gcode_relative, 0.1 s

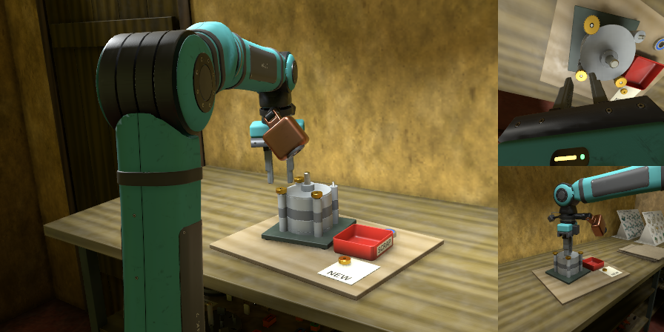R 679 179 147, 0 0 -100, 41 -91 0, 31. Camera -375 -445 509, 80 54 -26, 54 -84 -7

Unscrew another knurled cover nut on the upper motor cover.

G91 G1 X-0.1 Y-0.2 Z-4.6
